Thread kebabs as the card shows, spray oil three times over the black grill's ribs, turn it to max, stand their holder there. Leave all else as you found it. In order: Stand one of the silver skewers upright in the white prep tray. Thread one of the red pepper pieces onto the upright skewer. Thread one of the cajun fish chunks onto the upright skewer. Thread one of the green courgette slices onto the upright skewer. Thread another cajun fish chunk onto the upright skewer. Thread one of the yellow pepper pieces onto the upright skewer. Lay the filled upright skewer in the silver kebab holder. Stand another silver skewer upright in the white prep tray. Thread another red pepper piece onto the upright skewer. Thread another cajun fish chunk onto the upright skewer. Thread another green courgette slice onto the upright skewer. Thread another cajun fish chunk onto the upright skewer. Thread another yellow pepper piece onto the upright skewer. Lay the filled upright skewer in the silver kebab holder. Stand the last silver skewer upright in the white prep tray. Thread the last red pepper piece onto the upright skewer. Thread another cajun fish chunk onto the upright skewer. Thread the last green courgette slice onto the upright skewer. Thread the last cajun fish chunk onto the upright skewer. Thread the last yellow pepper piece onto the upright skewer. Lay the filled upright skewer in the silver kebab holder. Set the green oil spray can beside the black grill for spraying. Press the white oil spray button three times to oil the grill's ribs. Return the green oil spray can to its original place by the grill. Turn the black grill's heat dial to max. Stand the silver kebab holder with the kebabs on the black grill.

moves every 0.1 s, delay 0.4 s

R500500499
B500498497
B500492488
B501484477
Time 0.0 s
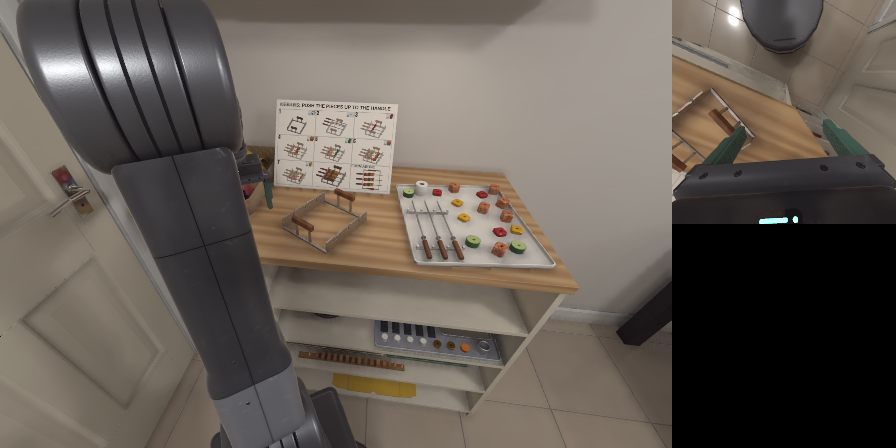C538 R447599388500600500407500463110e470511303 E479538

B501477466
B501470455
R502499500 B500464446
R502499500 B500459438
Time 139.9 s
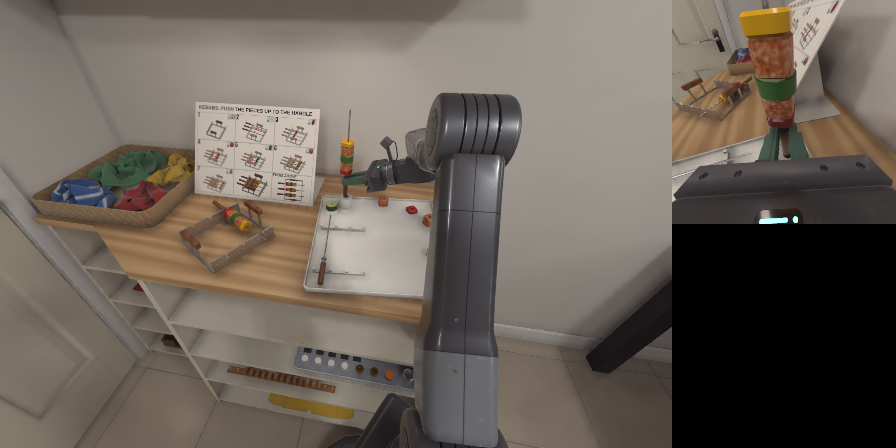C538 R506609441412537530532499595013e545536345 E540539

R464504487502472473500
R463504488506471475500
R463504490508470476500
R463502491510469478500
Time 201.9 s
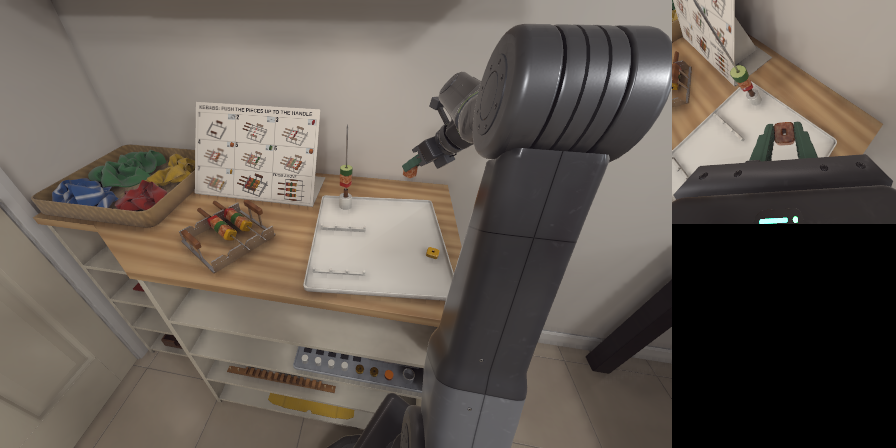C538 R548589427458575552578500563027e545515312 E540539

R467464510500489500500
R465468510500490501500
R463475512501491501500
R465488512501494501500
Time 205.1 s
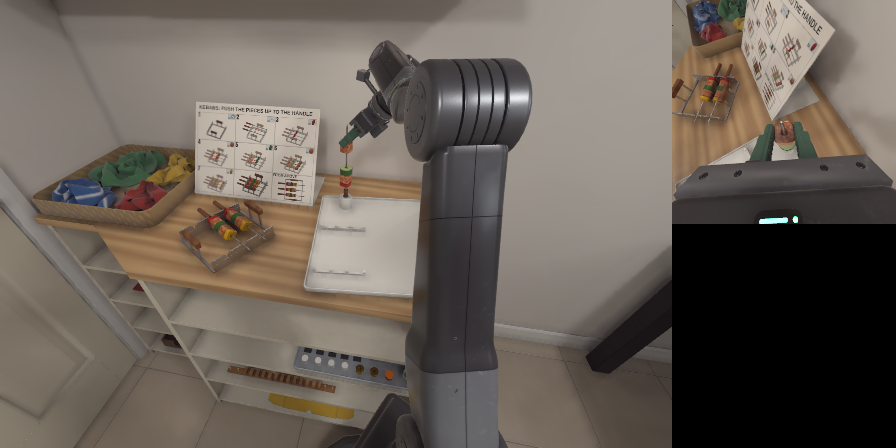C538 R507583442442574534551500586027e534524329 E540539

R500501498500500500500
hold
hold
hold
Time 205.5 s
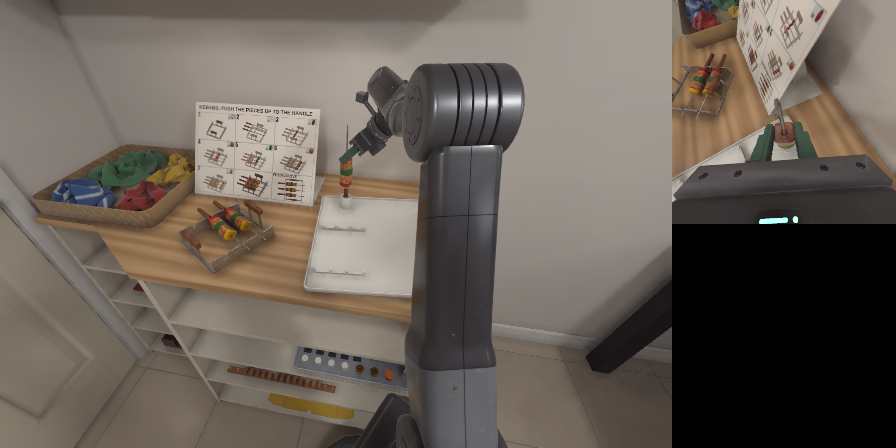C538 R507594442442574534551500586027e534525331 E540539

hold
hold
hold
R509496493500500500504
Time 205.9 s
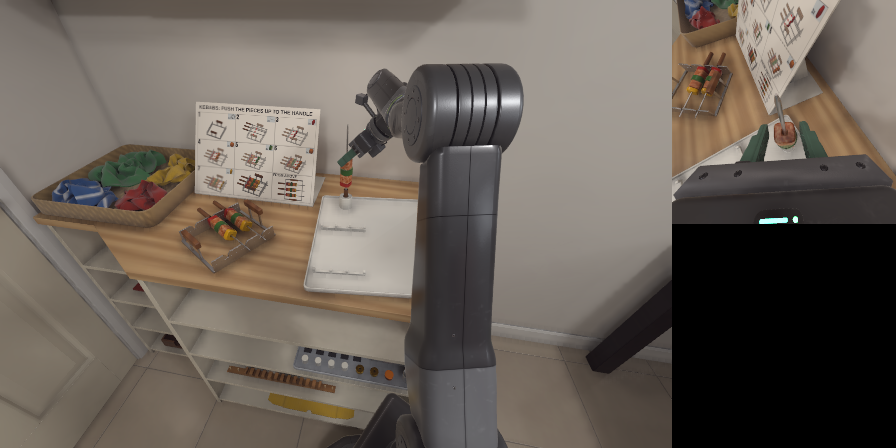C538 R507594442442574534551500586043e534525331 E540539

R519495487
R529499478
R535505471500499500500
R537511466500498500504
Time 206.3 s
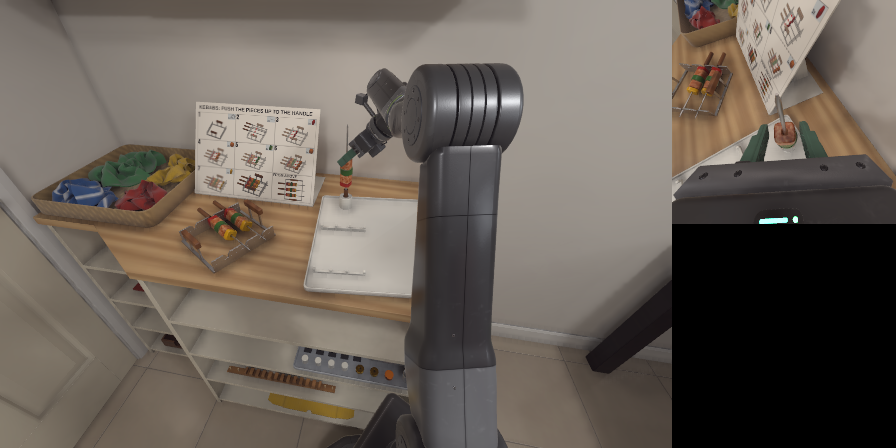C538 R507594442442574534551500586043e534525331 E540539

R536516464500498500500
R534519463500498500500
R534520463500498500500
R535520463499498500500
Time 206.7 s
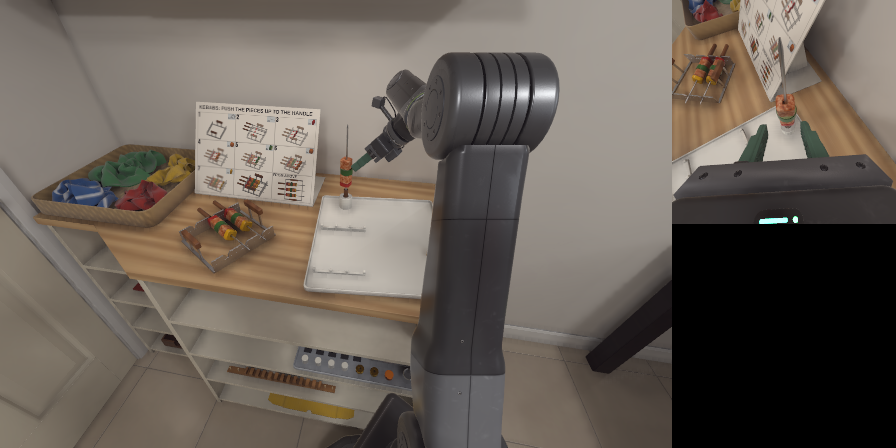C538 R519594433442574534551500586047e539521325 E540539

R535520464499497500503
R535519464500497499500
R534519463500498499494
R533519464499498500500
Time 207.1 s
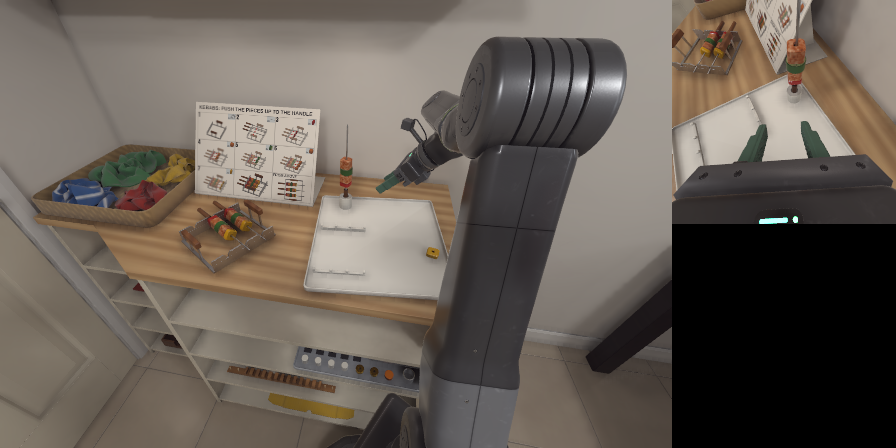C538 R534603417441574533548500588047e545518317 E540539

R532519466499498500500
R528516471500498499504
R522513476
R515509483499499500500
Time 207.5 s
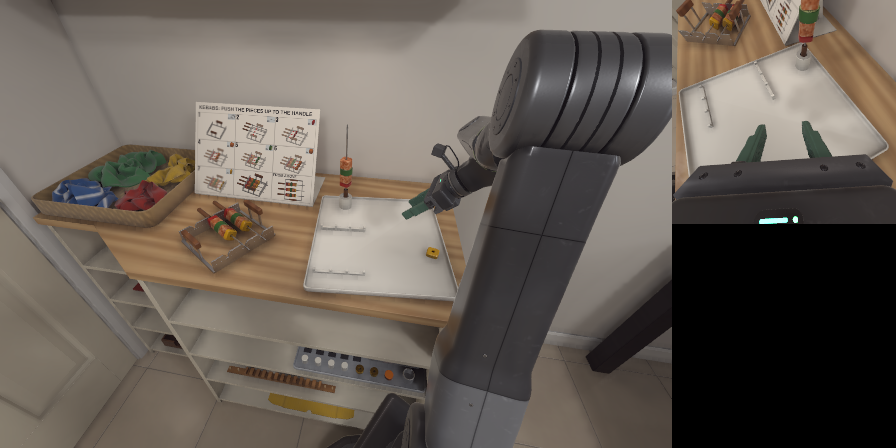C538 R550612402440574531545499589050e551516313 E540539

R510505489
R505503494
hold
hold
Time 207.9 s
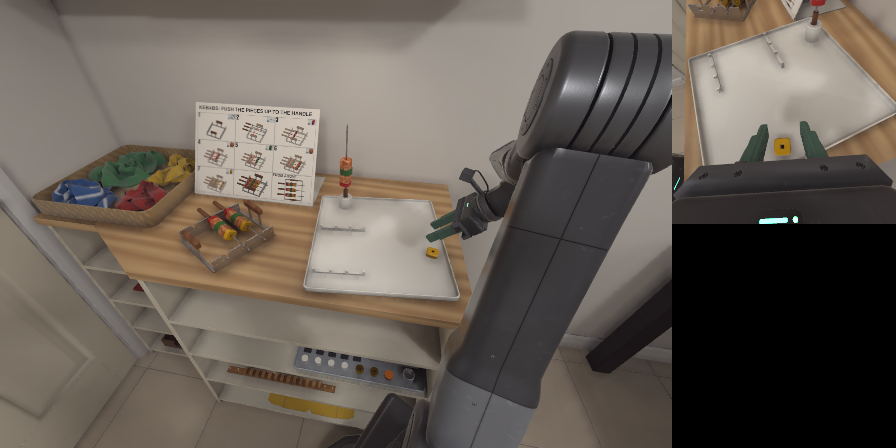C538 R562619389439574529543499590044e556517311 E540539

hold
hold
hold
hold
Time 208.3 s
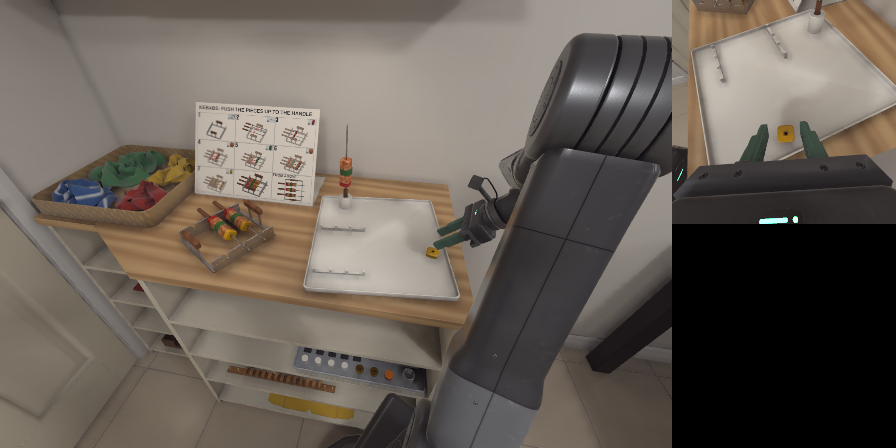C538 R565621386439574528542500591044e558517312 E540539

hold
hold
R497507501
R494515502
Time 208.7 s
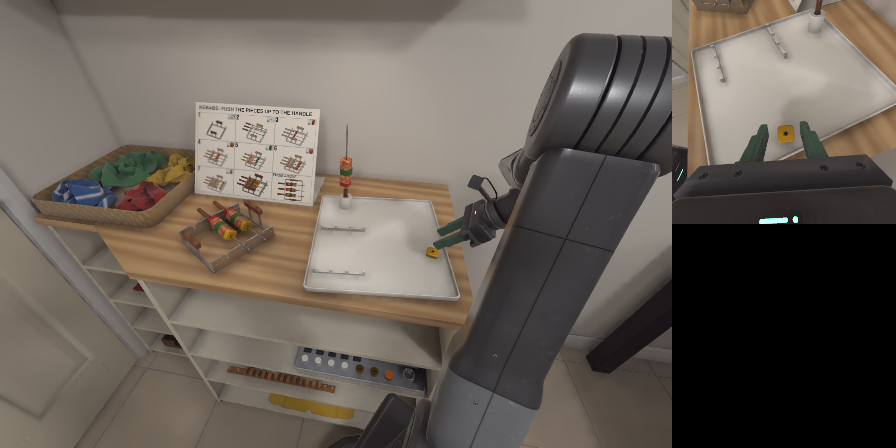C538 R565621386439574528542500591044e558517312 E540539

R495520502
R497521500
R499518499
R499512499
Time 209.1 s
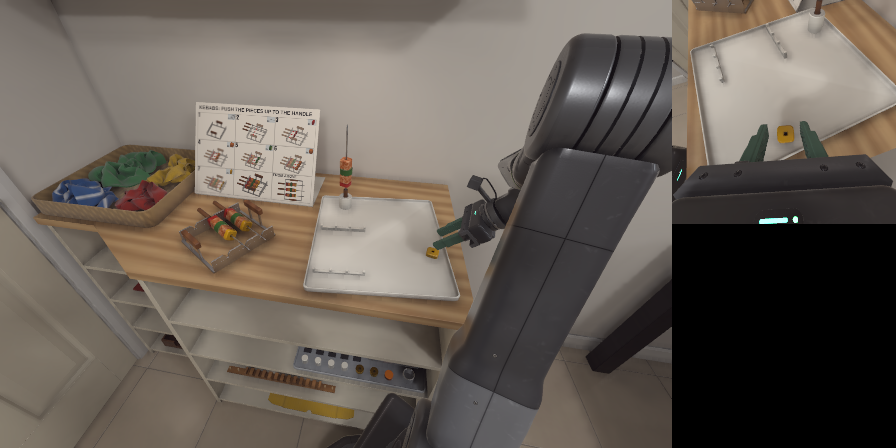C538 R565622386439574528542500591044e558517312 E540539

R500505499
hold
R500499499
R500499499501500500478
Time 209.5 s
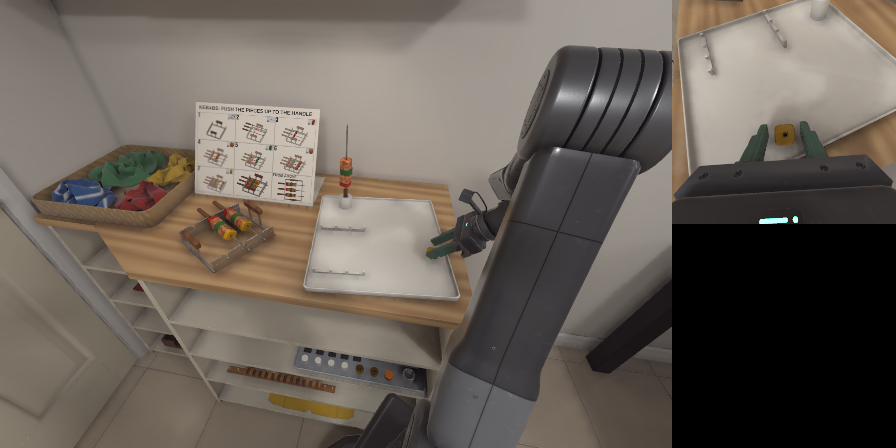C538 R563631387439574528542501591044e560520317 E540539

hold
hold
hold
hold
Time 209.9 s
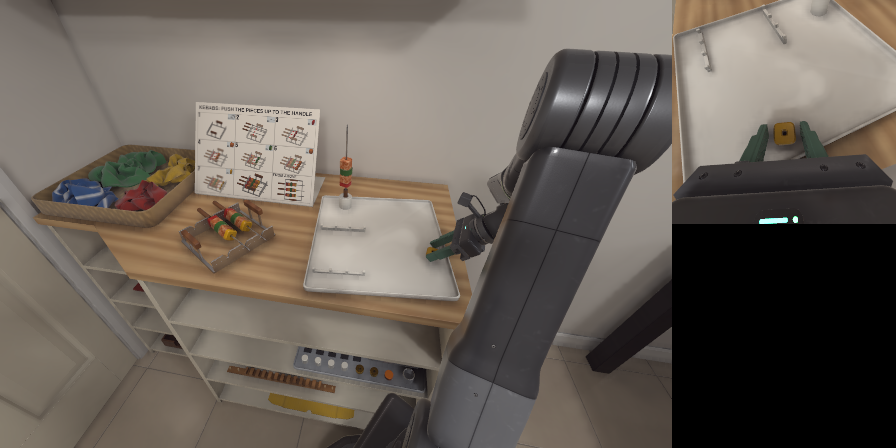C538 R563632387439574528542500591044e560521318 E540539

hold
hold
R499499499500500500490
hold
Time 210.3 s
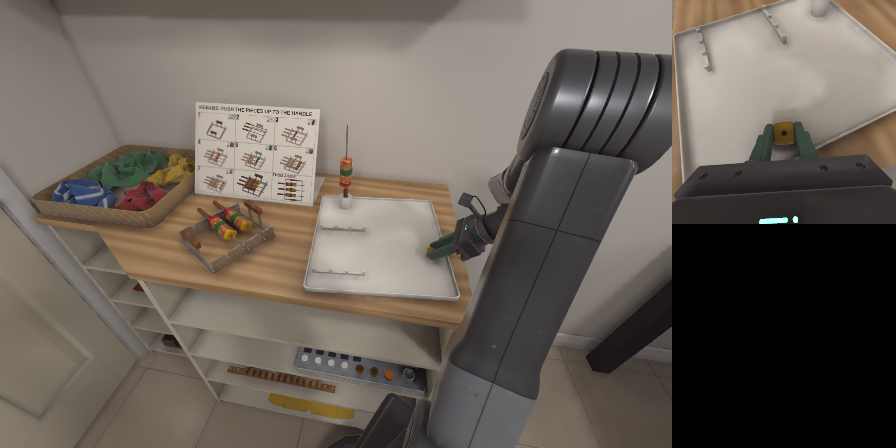C538 R563632387439574528542500591029e560521318 E540539

hold
hold
R500487499
R500473500
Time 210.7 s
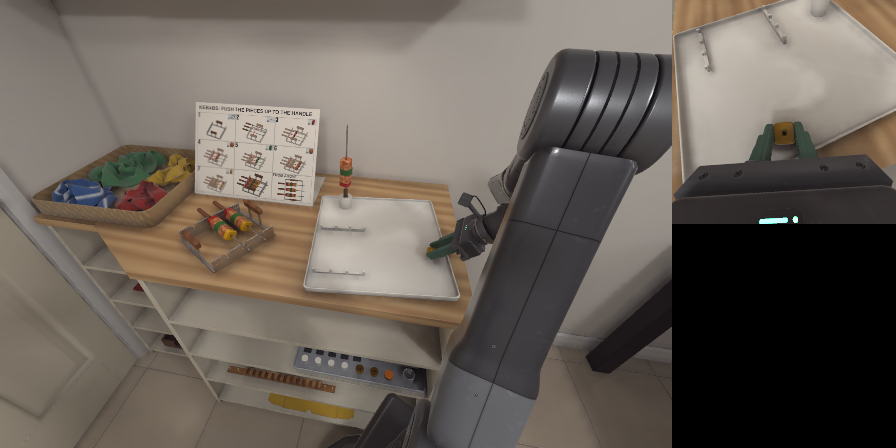C538 R563632387439574528542500591028e560521318 E540539

R497460502
R492454505
R484455514500501500500
R476460522500502500500
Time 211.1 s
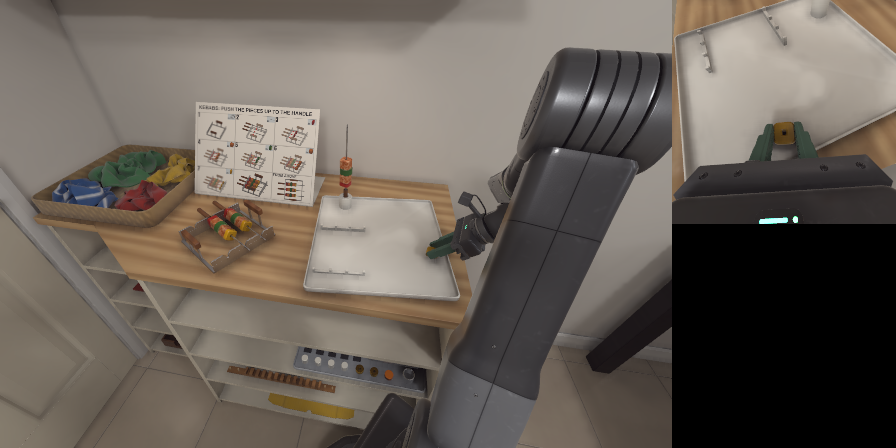C538 R563630387439574528542500591028e560520317 E540539

R472463526
R471464528500502500500
R471465528
R470465527501502501500
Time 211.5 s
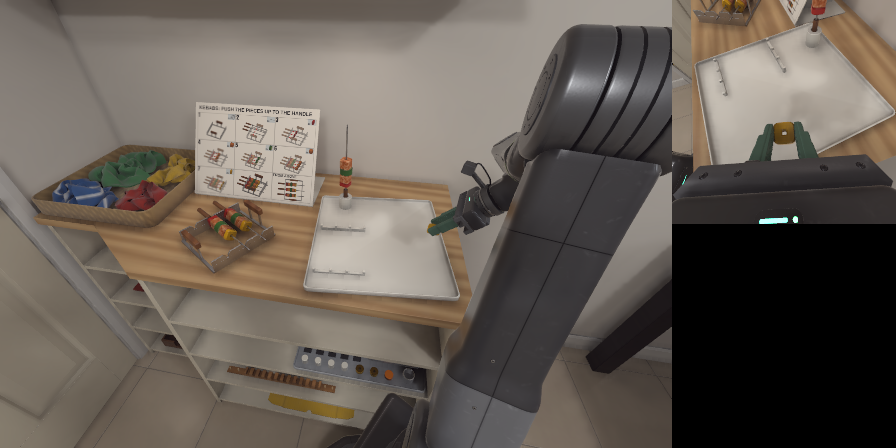C538 R560612391440574529543500590028e553515308 E540539

R470464527501502501500
R471464527
R471465528500502500500
R471465528
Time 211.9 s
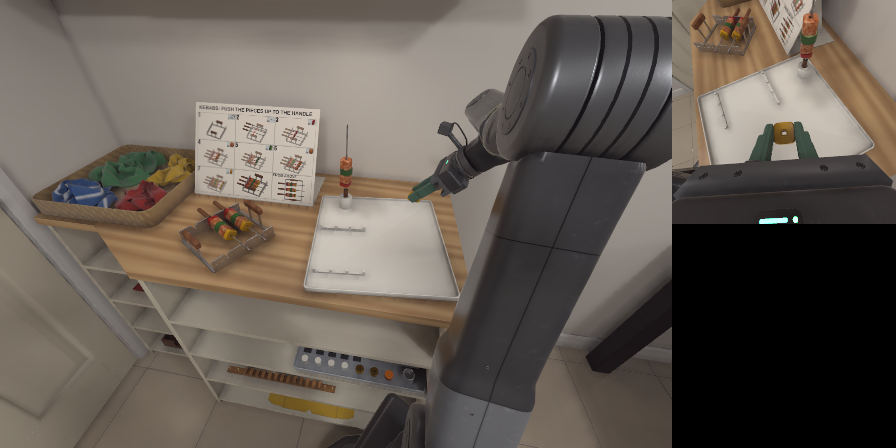C538 R547596403441575530545500589028e547514307 E540539

R470465527501502501500
R471465527501502501500
R470468528501502500500
R469473530
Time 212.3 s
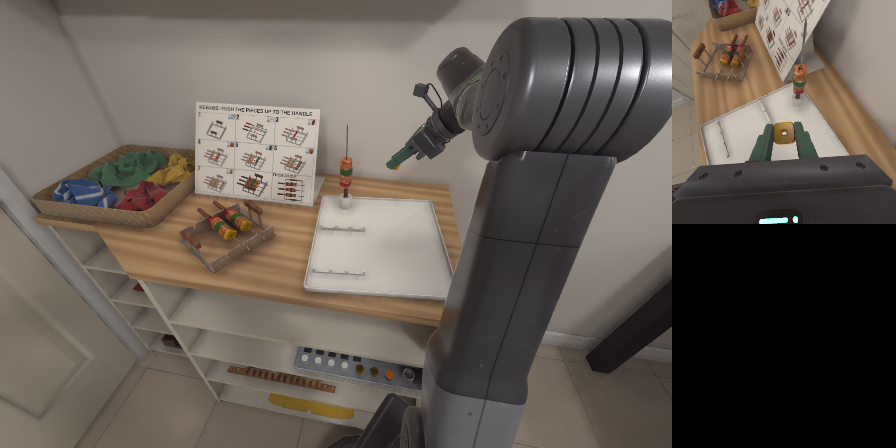C538 R534580416442575531548500588028e543514309 E540539

R469486529
R472499526
R479504519
R487503512
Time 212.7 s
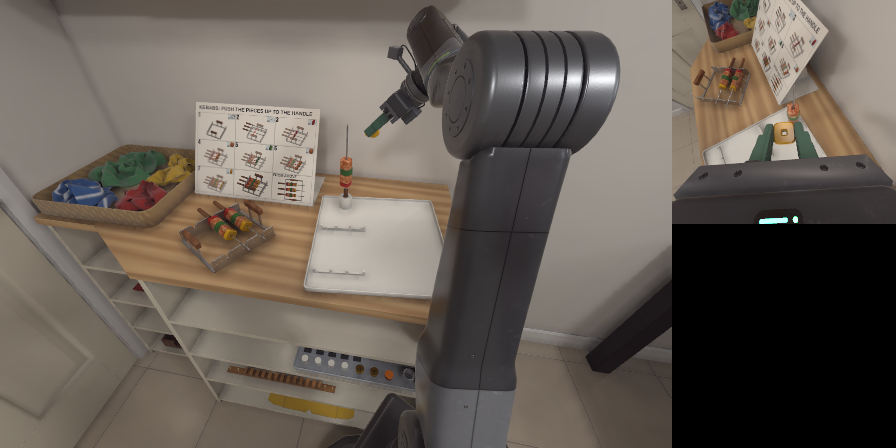C538 R521565429442575533550500587028e539517316 E540539

R494501504
R498500500
hold
R500499498500501500500
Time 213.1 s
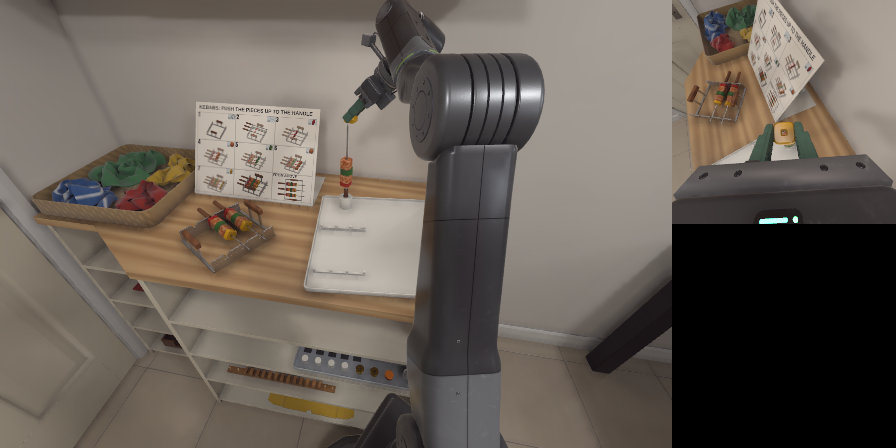C538 R509563440443575533550500587028e535522327 E540539

hold
hold
hold
hold
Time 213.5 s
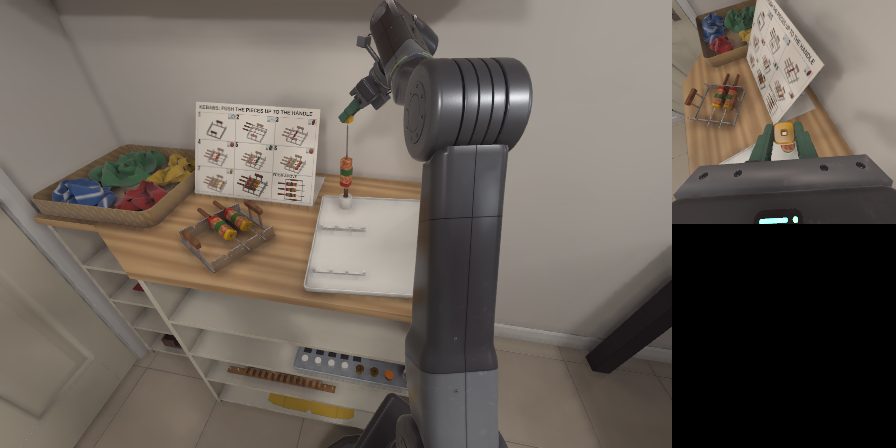C538 R507564442442574534550500586028e534523328 E540539

R501498498
R502498498
hold
hold
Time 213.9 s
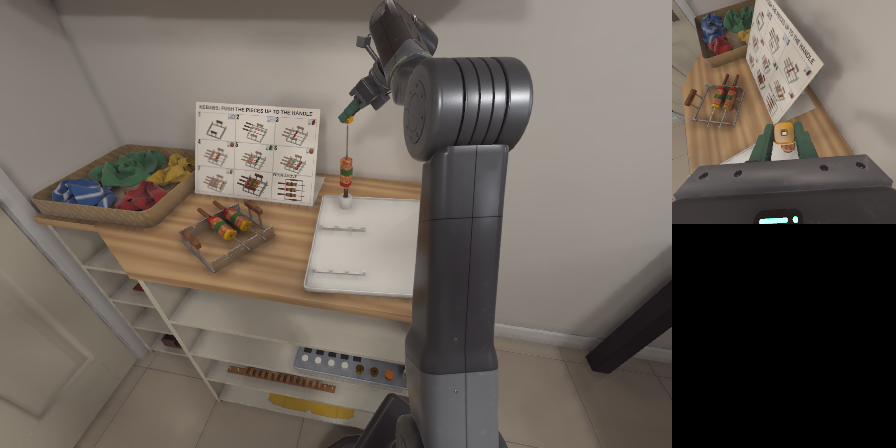C538 R507564442443575534551500586028e534523328 E540539

hold
R500501499
R500504499
R500506498
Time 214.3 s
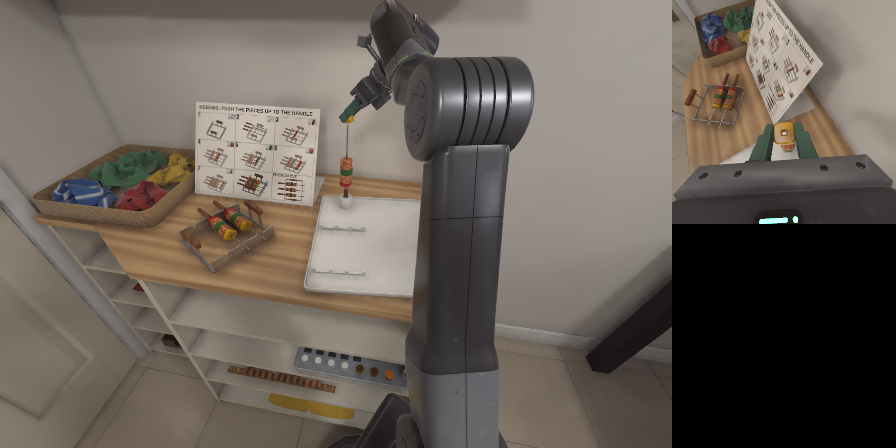C538 R507563442443574534551500586028e534523328 E540539

R500507498
R500512498
R500518499
R500527499
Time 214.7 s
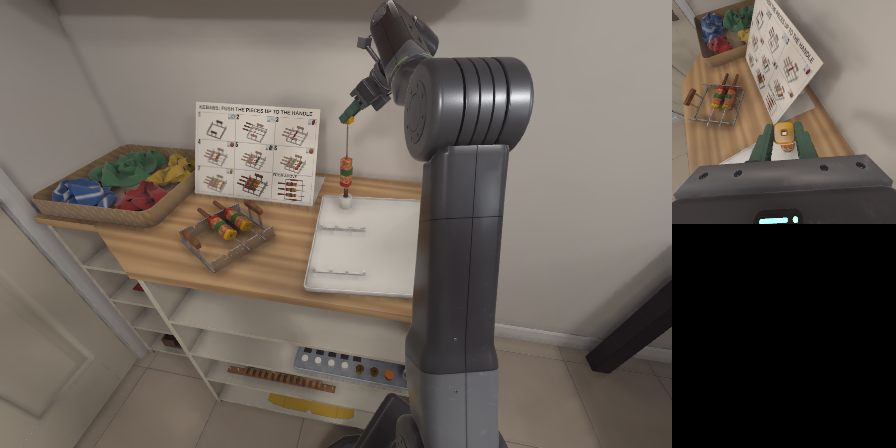C538 R507565442443575534551500586028e534523328 E540539

R500534498
R500535498
R501532498
R501524498
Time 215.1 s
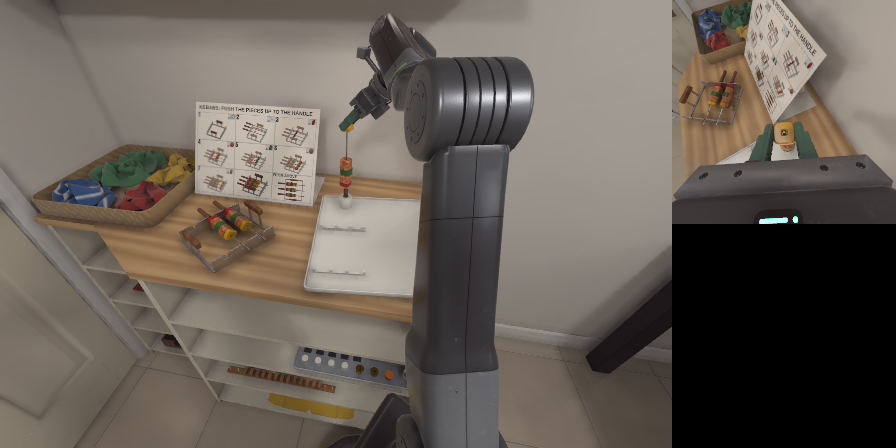C538 R507571442443574534551500586028e534523328 E540539

R500515498500500500516
R500507499
hold
hold
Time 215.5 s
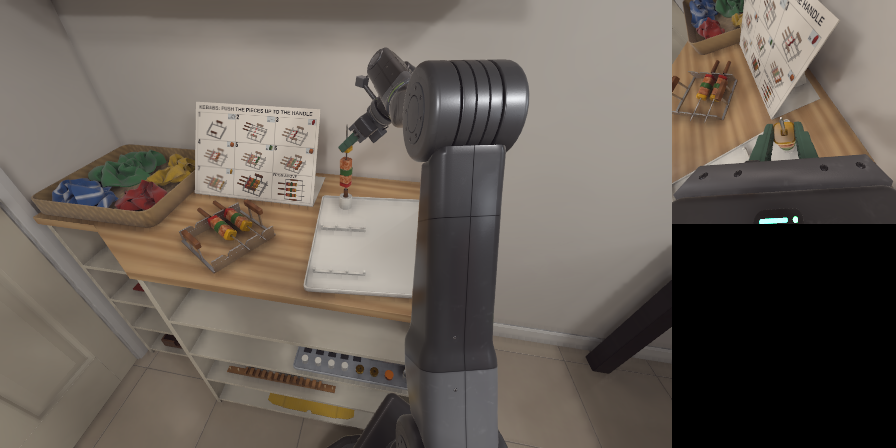C538 R507586442443574534551500586028e534524329 E540539

hold
hold
hold
hold
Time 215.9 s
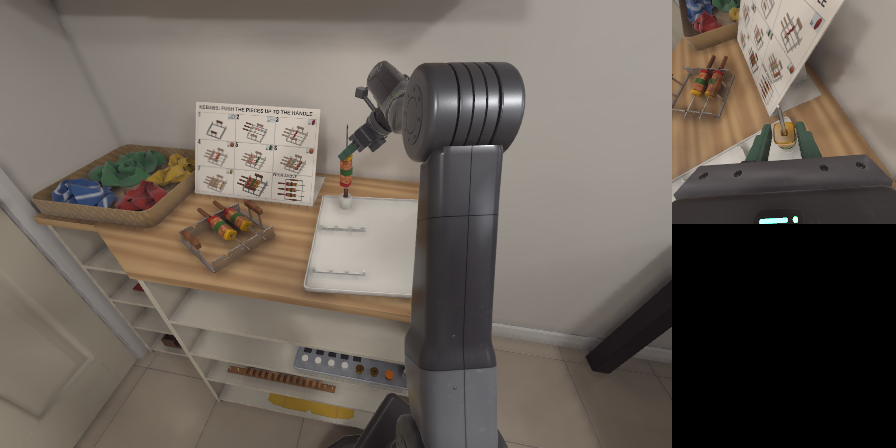C538 R507590442443574534551500586044e534525330 E540539

R508498493500500500485
R518498488501499501500
R526503484502498504500
R529513484504496509500
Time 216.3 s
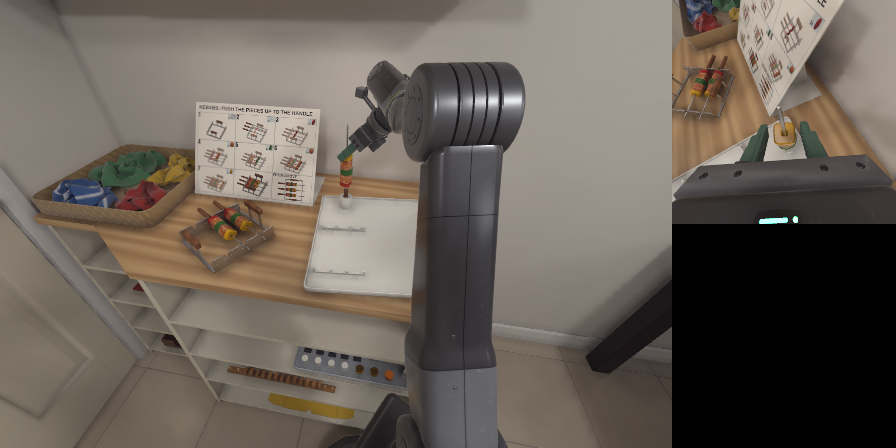C538 R507590442443574534551500586044e534525330 E540539

R523527489507494516500
R515538496510492521500
R510541500511491522500
R507538500510492521500
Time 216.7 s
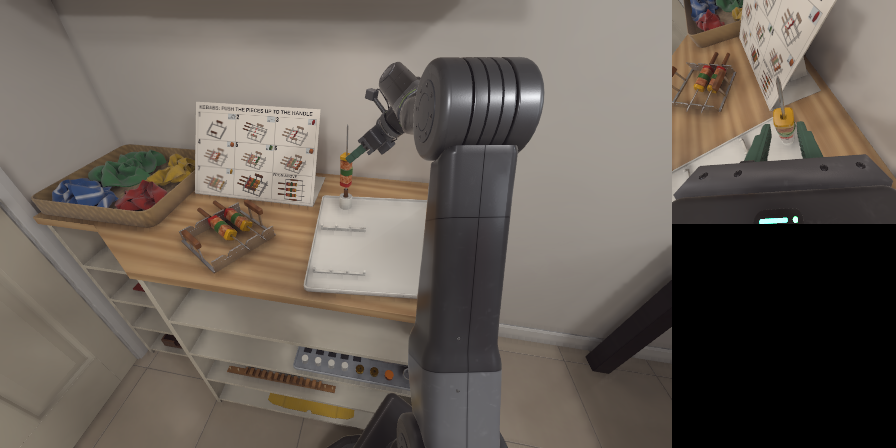C538 R514591438440572534550500587029e538523328 E540539

R498532501506495514500
R490525502503498506500
R488517502
R492511502
